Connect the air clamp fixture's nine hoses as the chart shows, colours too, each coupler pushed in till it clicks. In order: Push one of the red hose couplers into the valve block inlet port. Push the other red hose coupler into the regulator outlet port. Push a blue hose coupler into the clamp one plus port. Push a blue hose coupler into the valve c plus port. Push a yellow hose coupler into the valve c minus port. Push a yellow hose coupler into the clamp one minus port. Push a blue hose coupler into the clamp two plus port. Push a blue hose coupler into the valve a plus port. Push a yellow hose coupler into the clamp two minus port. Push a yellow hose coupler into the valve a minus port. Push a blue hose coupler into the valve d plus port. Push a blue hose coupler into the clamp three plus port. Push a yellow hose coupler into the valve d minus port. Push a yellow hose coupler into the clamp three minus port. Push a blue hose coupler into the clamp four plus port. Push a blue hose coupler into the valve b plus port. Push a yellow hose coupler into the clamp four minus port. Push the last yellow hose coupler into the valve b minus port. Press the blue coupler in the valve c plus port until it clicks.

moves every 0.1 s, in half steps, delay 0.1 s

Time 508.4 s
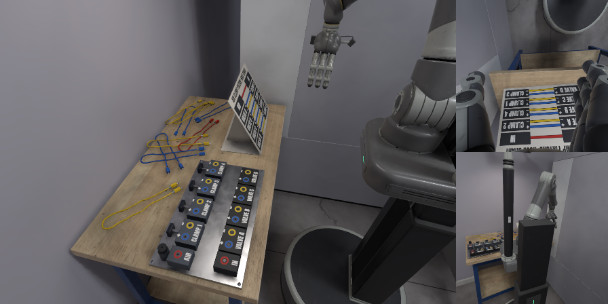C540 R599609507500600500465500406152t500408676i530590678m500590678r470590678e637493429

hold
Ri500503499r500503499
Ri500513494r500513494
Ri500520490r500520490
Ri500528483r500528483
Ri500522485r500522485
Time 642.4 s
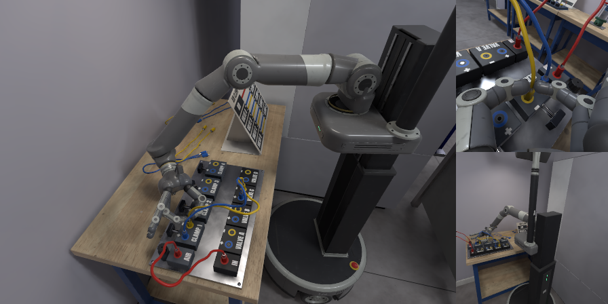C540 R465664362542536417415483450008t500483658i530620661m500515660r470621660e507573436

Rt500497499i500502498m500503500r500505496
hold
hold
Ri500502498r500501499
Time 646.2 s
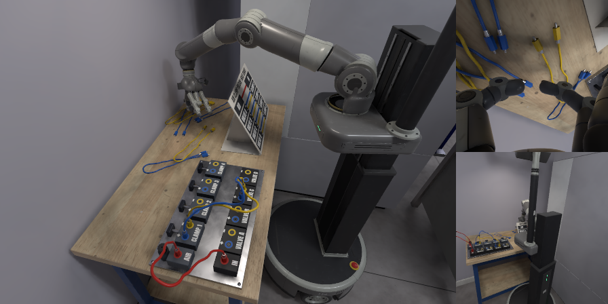C540 R453662523505595470557472423021t500477657i530622659m500522660r470625657e520558486

R495542553513486506500
R497536528508492504500
R498526507
R499512498
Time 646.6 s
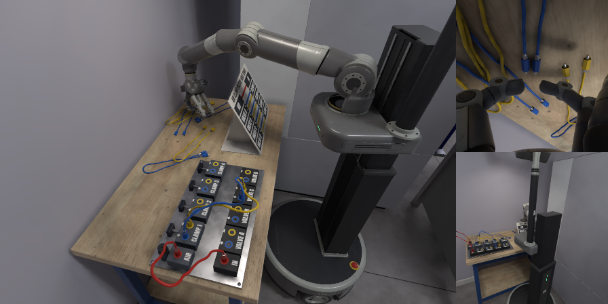C540 R452671536503598478568482429021t500477657i530622659m500522660r470625657e520568491

hold
hold
hold
R513510514506496504500t500504500i500503497m500496500
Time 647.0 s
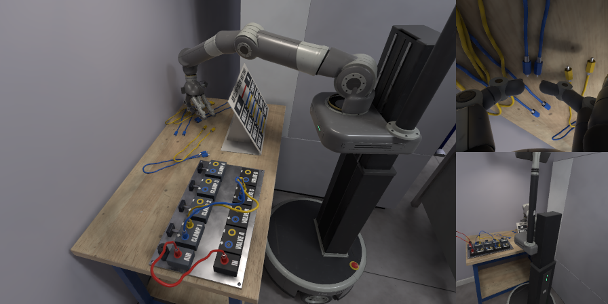C540 R452672536503598479568483429021t500477657i530622659m500522660r470625657e520568491

R527522529509492507500t500505500m500495500
R533528533510492509500m500495500
R529528530510494509500t500500499i500503497m500498499
R517528518t500505497i500501499m500490495r500496503
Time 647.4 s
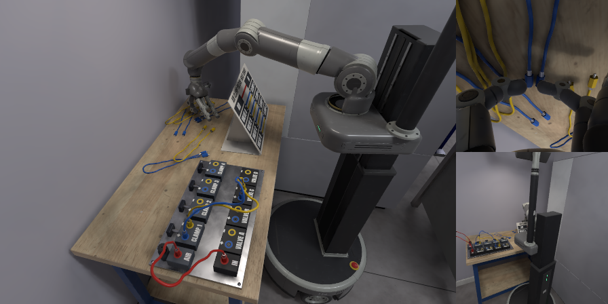C540 R457676541499599484572489431013t500480657i530621660m500517660r470625657e521564490

R506528504503498501500t500499500i500503497m500498499r500499500
R500522500t500505498i500501499m500491496r500496503
R500514500t500500502i500504496m500504503r500503498
R500504500i500505496
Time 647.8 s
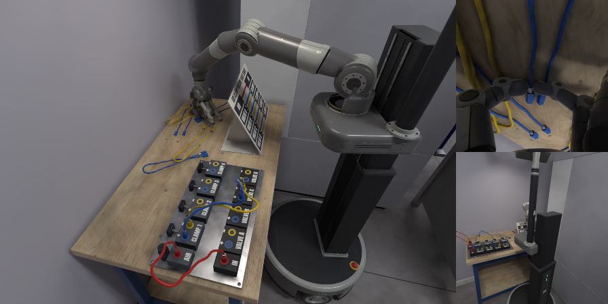C540 R459682543497599486573493432006t500482656i530620661m500512657r470622659e520565490

hold
hold
hold
hold
